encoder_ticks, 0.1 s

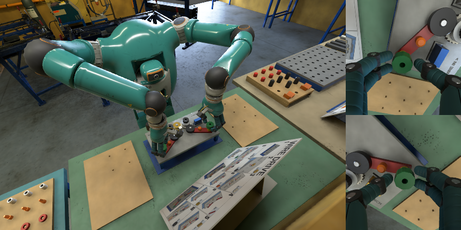R joints 119 46 -114 91 120 -63 98, 484 -114 111, -1 0 -100, 72 -69 0, 32, tips 0 -25 145, 12 25 147, -12 24 146. L joints 93 47 -76 91 -85 87 -103, 484 109 112, 0 0 -100, -97 -23 0, 33, tips 0 25 145, 12 -24 146, -12 -25 146. Torso joints 486. Base. Camera 809 -193 650, -62 26 -74, 46 89 -7
3399,2568,747,3082,3410,1331,3167,32,0,-25,145,12,25,147,-12,24,146,3111,2587,1186,3089,1078,3043,871,33,0,25,145,12,-24,146,-12,-25,146,486,0,0,2048

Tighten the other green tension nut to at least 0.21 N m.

3370,2580,793,3081,3378,1300,2850,33,0,-26,145,12,25,147,-12,25,146,3116,2586,1179,3085,1082,3039,1199,34,0,26,145,12,-25,146,-12,-26,146,485,0,0,2048
